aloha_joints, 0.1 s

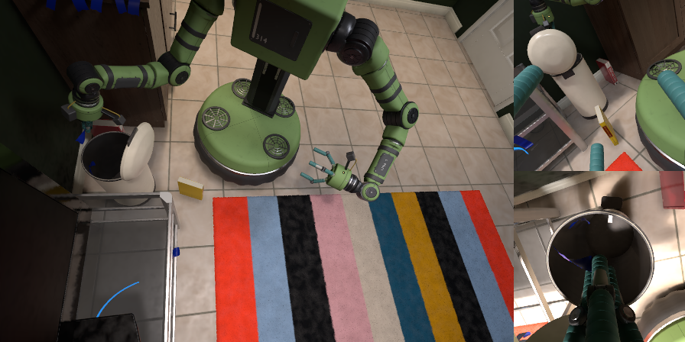R joints 26 11 23 91 -8 -103 19, 498 -447 500, 19 -23 -96, -74 -68 2, 3. L joints -10 61 -16 83 -34 91 -114, 295 261 550, -9 -99 -7, -100 8 5, 102. Torso joints 404. Camera 785 84 1318, -44 3 -90, -36 91 21
[-0.167, 1.059, -0.282, 1.455, -0.589, 1.582, -1.989, 1.00, 0.455, 0.197, 0.398, 1.581, -0.139, -1.800, 0.332, 0.03, 0.404]

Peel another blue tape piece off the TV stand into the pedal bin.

[-0.167, 1.059, -0.282, 1.455, -0.589, 1.582, -1.989, 1.00, 0.492, 0.195, 0.402, 1.303, -0.196, -1.717, 0.431, 0.00, 0.404]
